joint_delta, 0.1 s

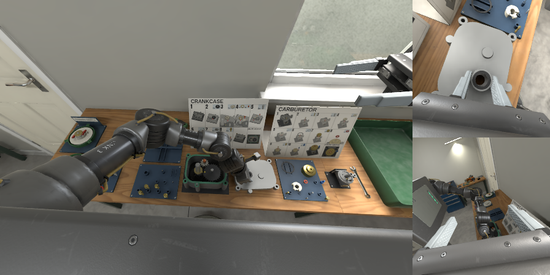R joints 37 71 -1 120 -57 48 -95, 412 -292 548, 10 97 -24, 99 -13 -8, 110. L joints 63 -6 -108 85 -37 -26 -95, 380 -182 61, 7 -51 -85, -99 -15 1, 41. Torso joints 873. Base. Head 3 56. Camera 122 3 749, 56 3 -83, 5 -100 0

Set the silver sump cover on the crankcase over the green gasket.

R499500501501500500500500 L543506536563443490562460 B500500500 E500500
